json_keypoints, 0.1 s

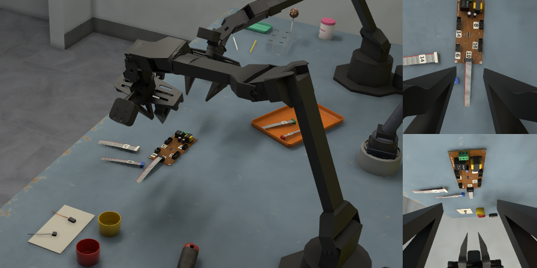R 465 33 110, 14 75 -64, -98 19 0, 54. L 503 227 134, -8 -38 -92, -98 20 1, 27. Camera 107 1370 857, 21 -82 -53, -95 -29 8
{"right": {"points": [447.8, -57.3, 187.5, 501.0, 25.9, 110.1, 428.8, 39.8, 110.3]}, "left": {"points": [512.8, 272.6, 244.3, 479.7, 231.6, 133.9, 525.7, 222.2, 133.6]}}

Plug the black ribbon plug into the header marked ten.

{"right": {"points": [446.4, -62.5, 187.7, 499.5, 20.4, 109.9, 427.3, 34.4, 110.3]}, "left": {"points": [513.0, 272.6, 244.2, 479.8, 231.6, 133.9, 525.7, 222.2, 133.6]}}
